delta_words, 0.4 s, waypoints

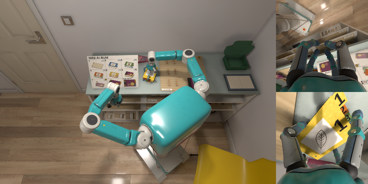R 109 1287 978, 1 100 0, -94 1 33, 102, tips 0 -57 123, 87 0 116, 0 58 123, -86 0 115. L -166 1164 591, 1 100 -1, -93 0 -36, 22, tips 0 18 123, 18 0 123, 0 -18 123, -18 0 123. Base. Camera 1327, -1 86 51, 100 1 0

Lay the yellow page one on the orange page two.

R down 18 close 14t500504500i500500500m500495500r500500500 L up 1 tipaway 0t500500500i500500500m500500500r500500500 B500500500
